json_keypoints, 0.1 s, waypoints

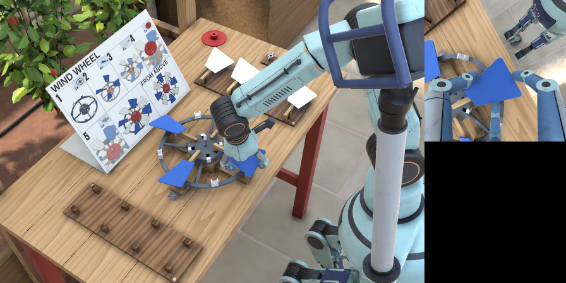R 302 148 95, -2 -35 -94, -49 82 -29, 69, tips 0 -42 147, 37 21 147, -37 22 147. Base. Camera -113 916 1157, 37 -54 -75, -84 -55 -2
{"arm": {"points": [304.0, 189.9, 207.4, 323.4, 111.7, 107.9, 279.8, 184.8, 81.9], "thumb": [0.0, -42.4, 146.5], "index": [36.7, 20.7, 146.7], "middle": [-37.2, 21.6, 146.7]}, "base": [0.0, 0.0, 0.000]}

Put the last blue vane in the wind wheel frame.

{"arm": {"points": [305.3, 188.9, 208.5, 320.1, 117.0, 106.7, 284.1, 177.9, 85.3], "thumb": [0.0, -36.9, 145.7], "index": [32.7, 18.2, 146.2], "middle": [-31.0, 16.8, 145.7]}, "base": [-0.1, -0.5, 0.000]}
